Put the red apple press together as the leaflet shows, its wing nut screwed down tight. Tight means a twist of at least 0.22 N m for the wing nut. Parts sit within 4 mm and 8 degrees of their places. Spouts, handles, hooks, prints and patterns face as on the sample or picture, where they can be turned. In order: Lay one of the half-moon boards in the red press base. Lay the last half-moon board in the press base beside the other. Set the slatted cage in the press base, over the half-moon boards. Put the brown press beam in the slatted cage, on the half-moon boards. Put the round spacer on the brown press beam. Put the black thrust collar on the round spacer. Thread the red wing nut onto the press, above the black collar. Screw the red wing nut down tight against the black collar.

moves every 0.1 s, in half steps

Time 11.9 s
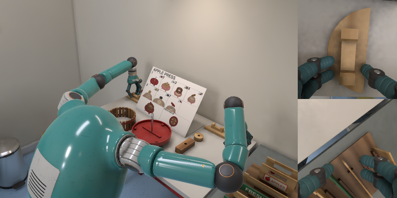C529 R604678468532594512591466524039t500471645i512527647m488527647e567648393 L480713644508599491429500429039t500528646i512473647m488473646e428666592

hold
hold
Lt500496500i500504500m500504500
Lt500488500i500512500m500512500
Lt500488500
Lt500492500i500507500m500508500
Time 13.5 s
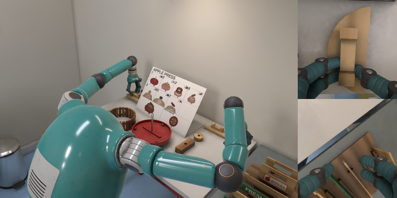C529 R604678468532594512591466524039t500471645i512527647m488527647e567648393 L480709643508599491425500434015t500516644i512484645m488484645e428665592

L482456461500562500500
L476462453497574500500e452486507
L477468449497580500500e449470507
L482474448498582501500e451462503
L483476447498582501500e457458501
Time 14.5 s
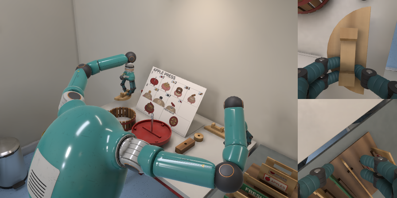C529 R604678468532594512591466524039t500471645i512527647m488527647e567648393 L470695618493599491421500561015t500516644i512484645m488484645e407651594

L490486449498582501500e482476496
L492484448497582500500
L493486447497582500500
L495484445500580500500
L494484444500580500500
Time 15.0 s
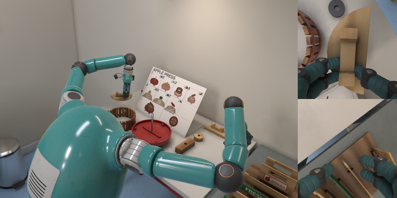C529 R604678468532594512591466524039t500471645i512527647m488527647e567648393 L468691604488599498486500599015t500516644i512484645m488484645e402647593

L496484440498580501500e486476496
L498484436498582501500e489472496
L498484430498582501500e495480494
L502486422497576500500
L506482411497550500500
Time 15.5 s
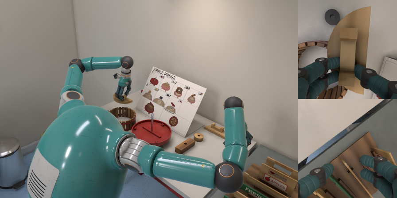C529 R604678468532594512591466524039t500471645i512527647m488527647e567648393 L467687584491599508563500577015t500516644i512484645m488484645e400643592

L512478399500520500500
Re500498500 L518480394500506500500e549470497
L522482393e562464494
L528484394e581472492
L533488397e593478488
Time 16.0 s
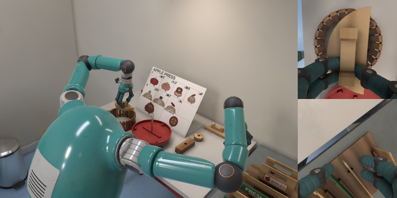C529 R604678468532594512591466524039t500471645i512527647m488527647e567648393 L472682556492599509571499570015t500516644i512484645m488484645e415636591

L540490399
L546494400
L554496404
L560504409e605482455
L567512414
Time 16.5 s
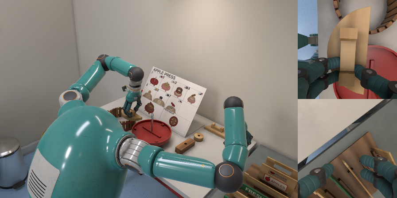C529 R604678468532594512591466524039t500471645i512527647m488527647e567648393 L485680529491599509571500571015t500516644i512484645m488484645e444631582

L572520423
L571538441
L563548463
L542550485t500483493i500517493
L524544501
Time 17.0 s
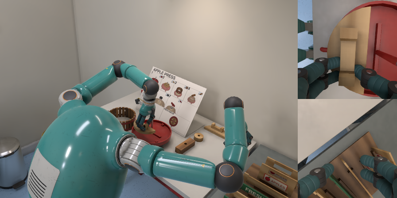C529 R604678468532594512591466524039t500471645i512527647m488527647e567648393 L501689516491599509571501571015t500516644i512484645m488484645e464636571

L511526507
L502508503
hold
hold
L509508508500498497500
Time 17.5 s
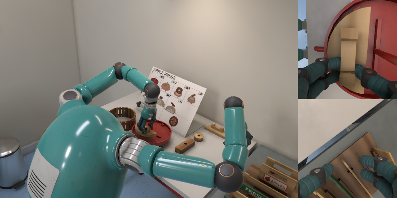C529 R604678468532594512591466524039t500471645i512527647m488527647e567648393 L503694516491599508571500571015t500516644i512485645m488485645e464638572

L518518516
L521524519499498498500e498508504
L518524516e498508504
L512522508
L504520502
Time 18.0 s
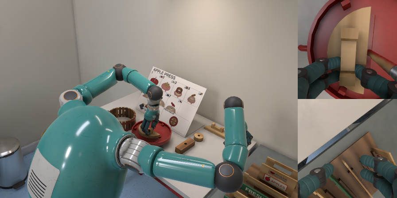C529 R604678468532594512591466524039t500471645i512527647m488527647e567648393 L508700520493599508570500572015t500516644i512485645m488485645e464641573

L501516502
L500512500
hold
L500502500
hold
hold
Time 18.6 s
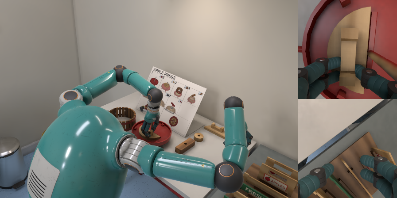C529 R604678468532594512591466524039t500471645i512527647m488527647e567648393 L508703520493599508570500572015t500516644i512485645m488485645e464643573

Lt500486494i500512495m500510497
Lt500495498i500504498m500503499
Lt500501500i500499500m500499500
Lt500502500i500498500m500498500
Lt500503500i500497500m500497500
Lt500503500i500497500m500497500
Lm500497500
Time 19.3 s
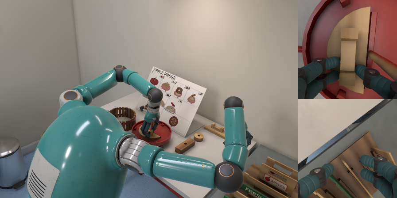C529 R604678468532594512591466524039t500471645i512527647m488527647e567648393 L508702520493599508570500572022t500520644i512481645m488482645e464643573

hold
hold
hold
L500482497
L503460498t500502500i500498500m500498500
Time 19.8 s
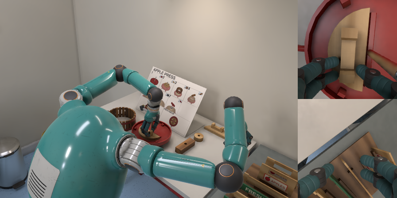C529 R604678468532594512591466524039t500471645i512527647m488527647e567648393 L508701520493599508570500572024t500521644i512480645m488480645e464642573

L506438498500500497500t500503501i500497501m500497501
L512424499501500494500t500504501i500496501m500497501
L525410509502500493500m500497501
L538404519503502490500m500498501e492448486
L549410536503502488500e490452487
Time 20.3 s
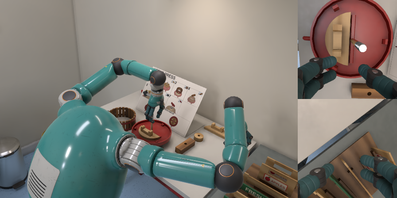C529 R604678468532594512591466524039t500471645i512527647m488527647e567648393 L515677523500600509570494571032t500525645i512476646m488476646e463631570

L554424552504502486500t500501500e487450487
L552444569504500486500i500499500m500499500e479458496
L540460580506500485500e473474508
L515484587506502488500
L490496587504502486500
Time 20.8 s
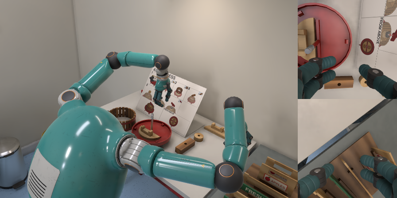C529 R604678468532594512591466524039t500471645i512527647m488527647e567648393 L524666543511598513570483570034t500526645i512475646m488475646e456624572

L459512583504502486500
L434522578504502486500
L418528567504502486500e387520557
L412532559503500488500e379520547
L417536550503500490500e392532537
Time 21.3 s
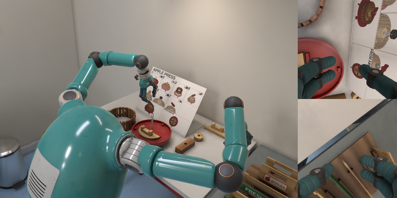C529 R604678468532594512591466524039t500471645i512527647m488527647e567648393 L505673562525596517567471568034t500526645i512475646m488475646e429629587

L431536545502502493500
L453530534502500496500
L477518523
L492510512500500500500
hold
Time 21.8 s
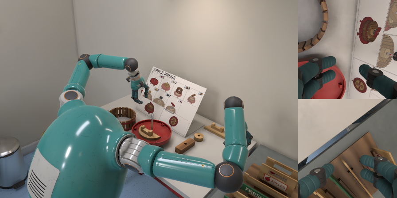C529 R604678468532594512591466524039t500471645i512527647m488527647e567648393 L497678569528594518566468567034t500526645i512475646m488475646e414635590

hold
hold
B499499503
B497494511
B493488523
B490481535
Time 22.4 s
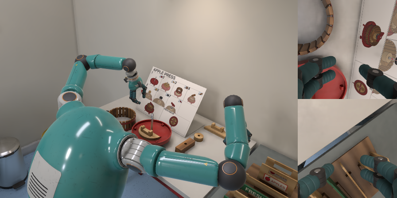C529 R604678472531594514590466529039t500471645i512527647m488527647e570648394 L492678568527595519563468571034t500526645i512475646m488475646e410635587

B487476545
B484471554
B482468561
B482465566
B482464567
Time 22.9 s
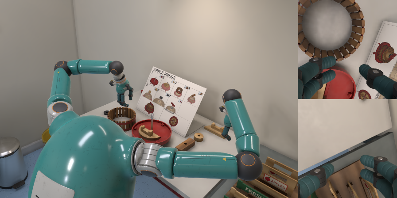C529 R605678487528594519582466545039t500471645i512527647m488527647e587648406 L476678560523594524548468581034t500526645i512475646m488475646e391635561

B482464568
B482465565
B483468561
B485472554
B487476545
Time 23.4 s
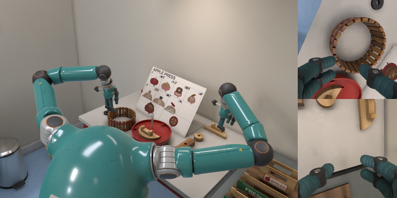C529 R601678508522594526568466565039t500471645i512527647m488527647e603648423 L458678545516594529526468591034t500526645i512475646m488475646e375635528

B490481535
B493488524
B497495511
hold
hold
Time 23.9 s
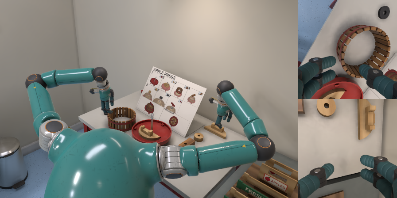C529 R599678513521594527564466569039t500471645i512527647m488527647e607648429 L454678542514594530521468592034t500526645i512475646m488475646e372635516

hold
hold
hold
hold
R508508521498500504500
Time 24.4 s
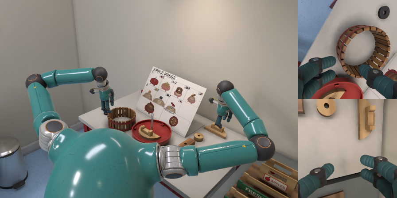C529 R599678513521594527564466569039t500471645i512527647m488527647e607648429 L454678542514594529521468592034t500526645i512475646m488475646e372635516

R519518544495500509500
R530528569491500513500
R536530586488498517500e481542603
R537532592486498522500e472516606
R536530588486498520500e463494601
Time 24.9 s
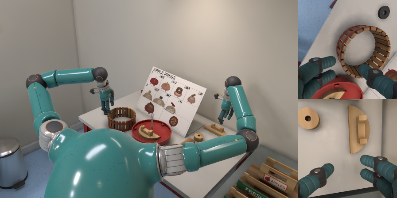C529 R607685533504598517568485572039t500471645i512527647m488527647e603658452 L454678542514595530521468592034t500526645i512475646m488475646e372635516

R531532577488498517500e458486593
R526540566490498515500e453492586
R522546554491500513500
R514548537495500509500
R504546520496500504500
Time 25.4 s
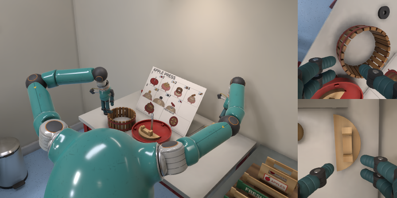C529 R612697548491599508568500574039t500471645i512527647m488527647e591657475 L454678542514595529521468592034t500526645i512475646m488475646e372635516

R503528508
R502512502
hold
hold
R500514498
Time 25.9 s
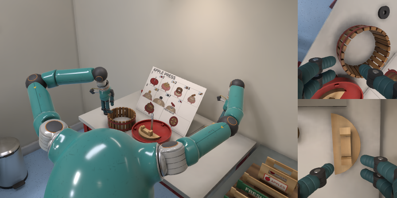C529 R612699548491599508568500574039t500471645i512527647m488527647e590658476 L454678542514595529521468592034t500526645i512475646m488475646e372635516

R498530498500502500500
R498538498
R496538500
R496536502
R496534502
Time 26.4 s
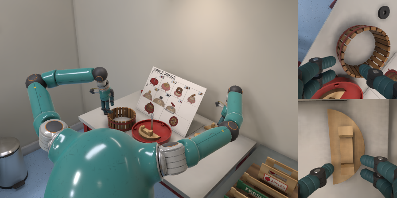C529 R611709548491599508568500573039t500471645i512527647m488527647e591663474 L454678542514595529521468592034t500526645i512475646m488475646e372635516

R498528502
R498520502
R500512500
hold
hold
Rt500504500i500496500m500496500
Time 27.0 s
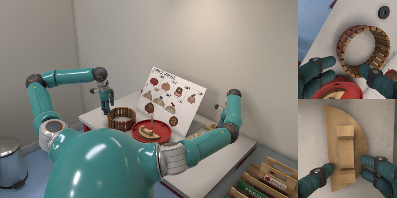C529 R611713548491599508568500573039t500471645i512527647m488527647e591666474 L454678542514595529521468592034t500526645i512475646m488475646e372635516

Rt500512500i500488500m500488500
Ri500488500m500488500
Rt500506500i500496500m500496500
Rt500506498i500495498m500495498
Rt500513494i500490496m500490496
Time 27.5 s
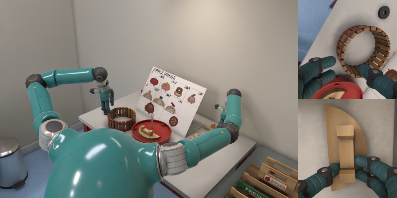C529 R611713548491599508568500573019t500482646i512518647m488518647e591666474 L454678542514595529521468592034t500526645i512475646m488475646e372635516

Rt500521490i500483493m500483493
hold
Rt500520491i500484494m500484494
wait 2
R500476500
R498450498
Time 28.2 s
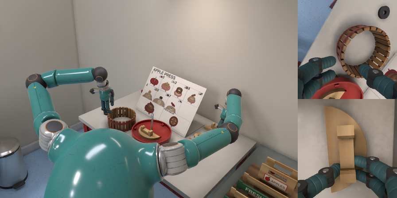C529 R611711548491599508568500573014t500484644i512516646m488516646e591665474 L454678542514595529521468592034t500526645i512475646m488475646e372635516

R493424493
R488408485
R483398476
R476400468e513460476
R468402463e517450470
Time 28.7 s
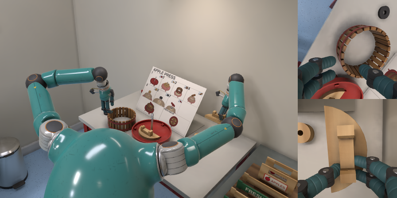C529 R607687543492599509568499573014t500484644i512516646m488516646e594655471 L454678542514595529521468592034t500526645i512475646m488475646e372635516

R461406462e514446466
R455412459500502502500e516442460
R449416457e512440460 Le500502500
R441420456e506442463
R429428460e502448466
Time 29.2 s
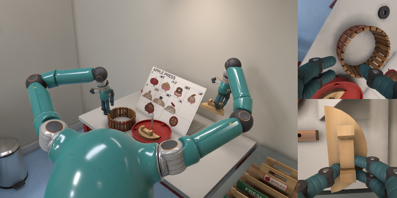C529 R594664532492599509569499572014t500484644i512516646m488516646e597639460 L454678542514594530521468592034t500526645i512475646m488475646e372635516

R419442463e499460476
R410454468e496468484
R403472477e493472493
R396490488e491480505
R395512498
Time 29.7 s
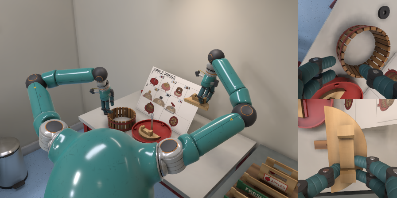C529 R573654525492599509569499572014t500484644i512516646m488516646e596631457 L454678542514595529521468592034t500526645i512475646m488475646e372635516

R398528510
R406544519
R410554524
R419562529500502500500
R425570533
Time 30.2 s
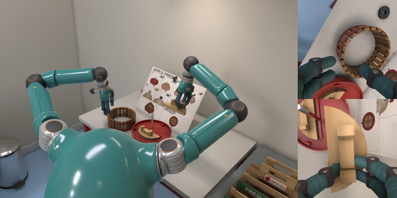C529 R546664529492599509569499572014t500484644i512516646m488516646e591634468 L454678542514595529521468592034t500526645i512475646m488475646e372635516

R431576534e475522545
R437578533e475524543
R443580531500500502500e474530539
R450580524e480542536
R467566510
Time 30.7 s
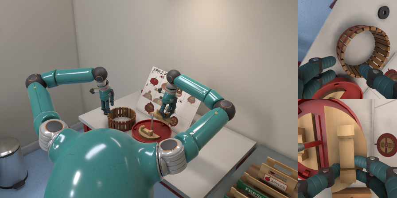C529 R528687538491599508570500571014t500484644i512516646m488516646e584642480 L454678542514594530521468592034t500526645i512475646m488475646e372635516

R480548498
R492520497
R498506498t500519491i500483493
hold
hold
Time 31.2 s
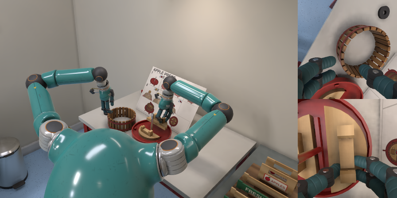C529 R525694538491599509570500572014t500484644i512516646m488516646e584645482 L454678542514595529521468592034t500526645i512475646m488475646e372635516

R493510493502500500500
R486522483504498500500
R484526482504498500500
R486526485504498500500
R491524491
